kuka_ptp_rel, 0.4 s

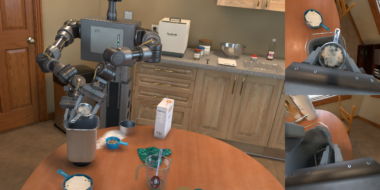R joints 69 3 -77 67 -37 -57 -74, 738 31 205, 78 10 -62, 13 -99 0, 12. L joints 91 18 -90 62 -58 -3 -49, 750 118 274, 43 -31 -84, -11 -95 29, 73. Torso joints 781. Camera 1870 606 868, -91 -18 -38, -23 97 8

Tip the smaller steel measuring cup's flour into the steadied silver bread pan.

R: GRIP(0.0)
L: PTP_REL {A1 0.03, A2 -0.19, A3 0.18, A4 -0.39, A5 -0.56, A6 0.12, A7 0.86}
L: GRIP(63.1)
